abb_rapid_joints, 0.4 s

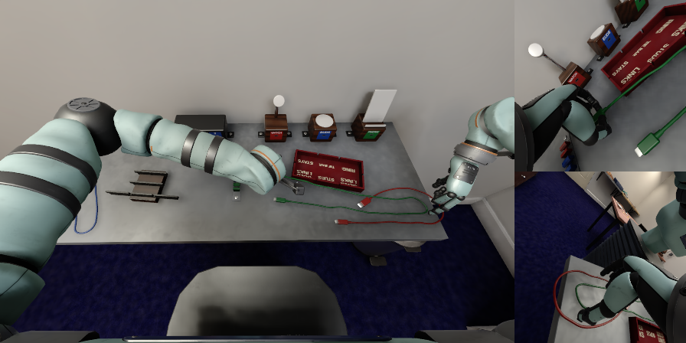R joints 29 82 -28 93 160 -135 -83, 347 -448 52, 0 0 -100, -86 51 0, 49, tips 13 -3 104, 13 81 105, 5 36 63. L joints 86 28 -88 112 65 -93 129, 425 -50 22, -5 -5 -100, -98 20 4, 1, tips 15 -31 88, 16 -52 91, 5 -37 53. Torso joints 209. Base. Head 0 50. Camera 155 -2 514, 51 0 -86, 0 -100 0
T_ROB_R: MoveAbsJ [29.1,82.5,-28.4,92.6,159.5,-135.0,-82.6], vmax, fine, tool0;
T_ROB_R: g_MoveTo 48.5;
T_ROB_R: Set_thumb [12.6,-2.5,103.5];
T_ROB_R: Set_index [12.9,81.1,104.6];
T_ROB_R: Set_middle [5.2,36.1,62.6];
T_ROB_L: MoveAbsJ [85.7,28.1,-88.4,112.0,65.5,-93.3,128.9], vmax, fine, tool0;
T_ROB_L: g_MoveTo 1.4;
T_ROB_L: Set_thumb [15.0,-30.6,88.2];
T_ROB_L: Set_index [15.5,-52.5,91.1];
T_ROB_L: Set_middle [5.5,-36.7,53.3];
Set_torso [209.3];
Set_base [0.0,0.0,0.0];
Set_head [-0.1,49.9];

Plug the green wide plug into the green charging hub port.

T_ROB_R: MoveAbsJ [29.2,82.4,-28.5,92.5,159.5,-135.1,-82.5], vmax, fine, tool0;
T_ROB_R: g_MoveTo 48.8;
T_ROB_R: Set_thumb [13.3,-2.9,104.2];
T_ROB_R: Set_index [12.9,81.0,104.6];
T_ROB_R: Set_middle [5.2,36.1,62.7];
T_ROB_L: MoveAbsJ [85.0,33.9,-91.8,124.1,69.3,-108.1,147.6], vmax, fine, tool0;
T_ROB_L: g_MoveTo 0.0;
T_ROB_L: Set_thumb [17.2,-48.1,77.9];
T_ROB_L: Set_index [19.5,-31.5,75.1];
T_ROB_L: Set_middle [5.5,-37.2,52.7];
Set_base [0.1,-0.2,0.0];
